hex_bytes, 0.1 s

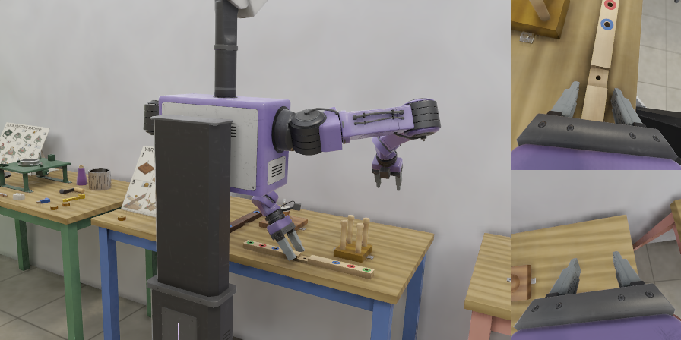R 493 410 1655, 26 82 51, 89 0 -47, 61. L 151 614 1494, 51 81 -29, -49 0 -87, 59. Base. Camera 636, 1 22 98, 100 -3 0

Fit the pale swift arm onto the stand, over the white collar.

80080080080080080059E8027FD807800800800BB2800800800
